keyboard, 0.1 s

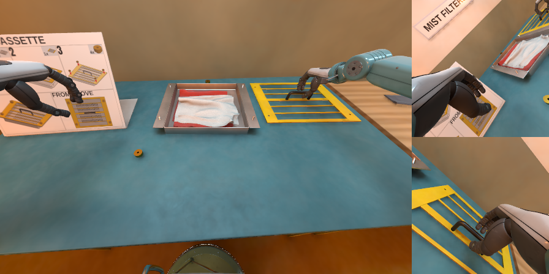R 423 331 538, -1 98 21, -2 -21 98, 31, tips 15 24 124, 21 69 125, 4 69 125. L -329 204 273, 7 97 25, -25 26 -93, 26, tips 15 -26 124, 22 -67 125, 4 -68 125. Base. Head 0 50. Camera 378, 0 77 64, 100 0 0

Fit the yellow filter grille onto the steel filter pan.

R> x3 thumb 0 3 0 index 0 -2 0 middle 0 -3 0
